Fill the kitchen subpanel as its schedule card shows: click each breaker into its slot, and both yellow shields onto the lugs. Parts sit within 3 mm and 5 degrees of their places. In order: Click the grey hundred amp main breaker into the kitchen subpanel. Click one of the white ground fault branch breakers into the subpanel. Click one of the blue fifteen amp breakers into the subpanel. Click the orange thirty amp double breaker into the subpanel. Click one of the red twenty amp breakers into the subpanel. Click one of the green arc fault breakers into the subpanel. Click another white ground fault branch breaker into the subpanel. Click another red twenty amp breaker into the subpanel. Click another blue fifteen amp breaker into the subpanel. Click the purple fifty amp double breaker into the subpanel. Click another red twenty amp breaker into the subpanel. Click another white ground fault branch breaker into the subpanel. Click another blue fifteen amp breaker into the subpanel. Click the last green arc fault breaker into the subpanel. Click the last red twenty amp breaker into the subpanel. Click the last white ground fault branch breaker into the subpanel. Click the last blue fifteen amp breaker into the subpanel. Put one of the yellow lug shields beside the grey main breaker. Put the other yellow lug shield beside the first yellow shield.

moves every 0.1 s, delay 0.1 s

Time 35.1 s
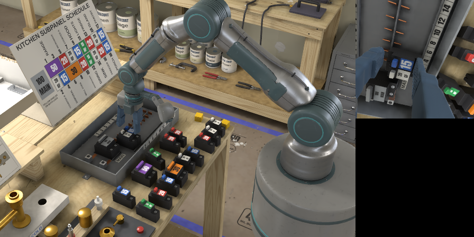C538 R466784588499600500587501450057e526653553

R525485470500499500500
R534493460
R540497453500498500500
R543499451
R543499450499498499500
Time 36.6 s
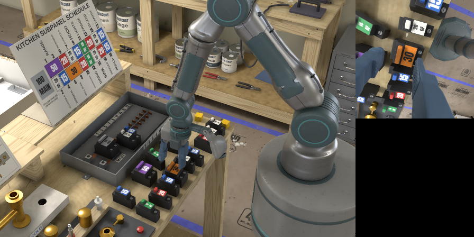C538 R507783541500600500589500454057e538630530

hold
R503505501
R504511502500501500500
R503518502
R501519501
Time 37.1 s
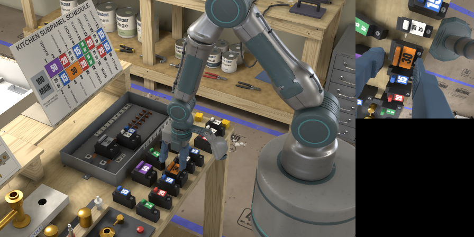C538 R507786541500600500589500454057e537631531

R499516501
R498510501
R499505500
hold
hold
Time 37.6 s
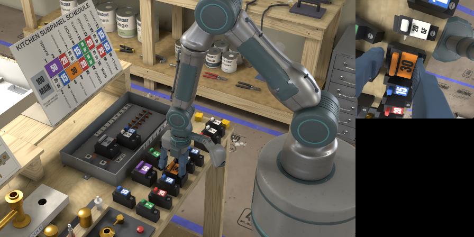C538 R507793541500600500589500454057e531637533

R502499500500500500485
hold
hold
hold
hold
R501498500500500500495
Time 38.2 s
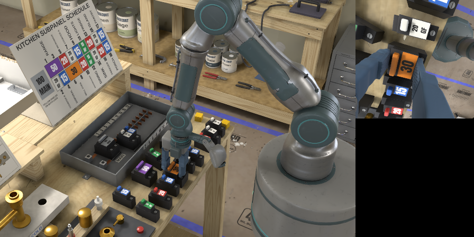C538 R507793541500600500589500454046e531637533

hold
hold
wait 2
R501498501
hold
hold
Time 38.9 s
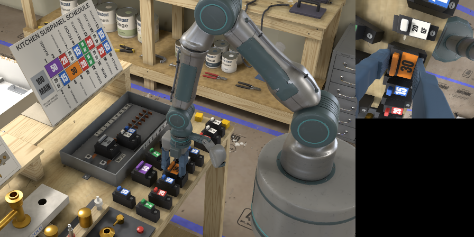C538 R507793542500600500589500454045e531637533

hold
R501492500
R500484501
R498471504
R496461509
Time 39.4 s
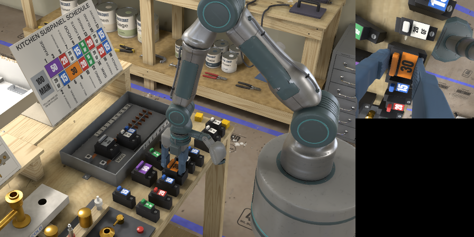C538 R507789542500600500589500454045e533635533

R489455520
R481455531500501501500
R474464542
R470474549501502500500
R468486552
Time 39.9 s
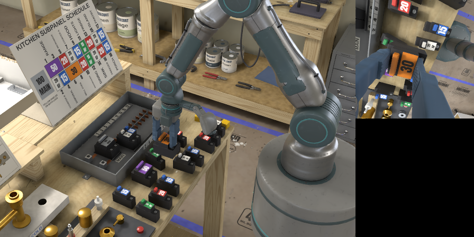C538 R498770556500600499588500453045e545626534

R467492553
R467496553501501501500
R467498553
R468501552501502501500
R470504548
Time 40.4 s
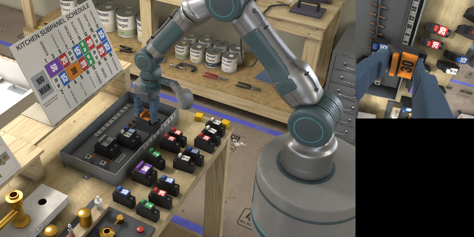C538 R480767584501600499587499451045e539635546

R476512538
R483522525501500501490
R491530510
R496531501
R499525496
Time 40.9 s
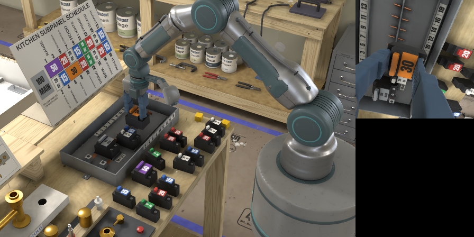C538 R471777598501600499587499450045e531650557

R500516496
R500506497
hold
hold
R501498499
hold
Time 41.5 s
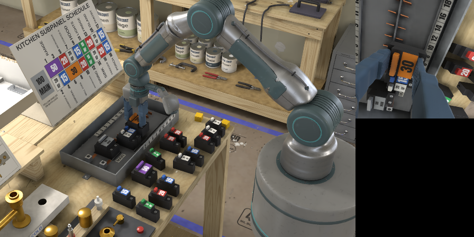C538 R470784597500600500587500450045e528654558

hold
R501499499
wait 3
R499501496
R497503494
R497506495
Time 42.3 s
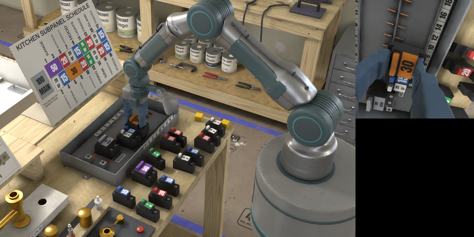C538 R470785596500600500587500450045e528654558

R499507497500500501500
R501509499
R501509499
R501510499
R501510499
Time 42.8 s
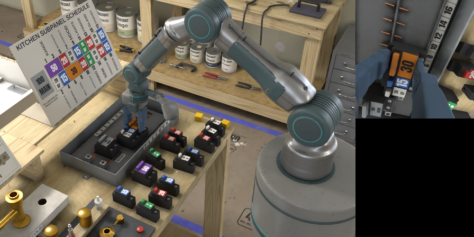C538 R469789596500600500587500450045e526658558

R501513499
R501515499
R501514499
R501512499
R501504499
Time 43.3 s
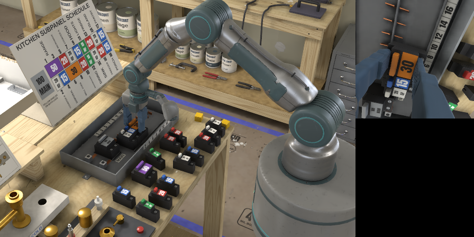C538 R469789596499600500587501450045e526658559

R501497499
R501496499
hold
hold
R501496499500500500512
hold
